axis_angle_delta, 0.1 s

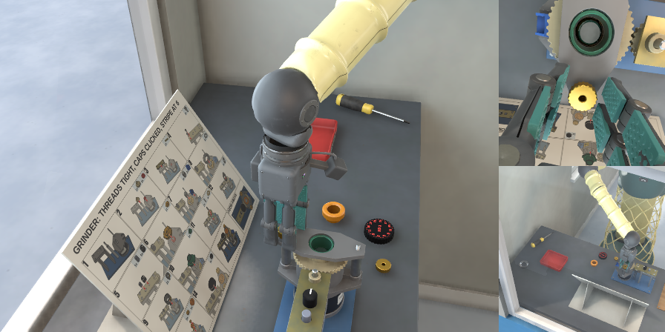R 876 11 172, 0 0 -100, 30 95 0, 37. Base. Camera 844 585 760, 11 -77 -63, -99 -10 -5

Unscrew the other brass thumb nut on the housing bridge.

position: 0.0 0.1 0.1; rotation: 0.00 0.00 -1.00 26.5
base: 0.0 0.0 0.0
